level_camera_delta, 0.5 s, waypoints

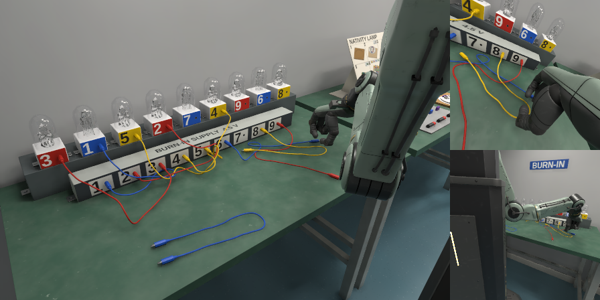R 315 516 931, -13 99 -4, -28 0 96, 12, tips 22 34 129, 23 78 130, 8 53 90, -13 48 80. Base. Camera 554, 0 51 86, 100 0 0

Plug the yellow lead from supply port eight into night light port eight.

R495489499500500500501t500499500i500500500m500500500r500500500 B500500500
